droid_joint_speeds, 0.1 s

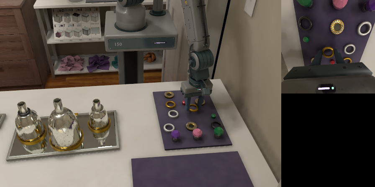R joints -29 51 -3 102 6 27 11, 521 228 43, 0 0 -100, 17 -99 0, 41. Torso joints 600. Base. Camera 1304 -46 769, -77 6 -63, 7 100 0

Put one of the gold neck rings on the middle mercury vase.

[0.29, -0.35, -0.03, 0.47, -0.08, -0.12, -0.23, 0.72, 0.000, 0.000, 0.000, 0.00]
